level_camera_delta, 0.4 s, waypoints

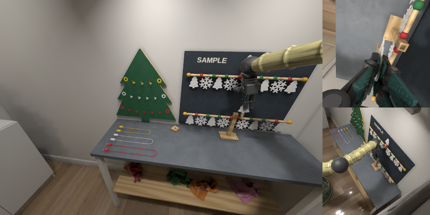R 503 355 631, 25 97 -5, 16 0 99, 2. Base. Head -6 30. Camera 654, 0 50 86, 100 0 0

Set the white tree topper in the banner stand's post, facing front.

R501502515500500500498 B500500500 E499500
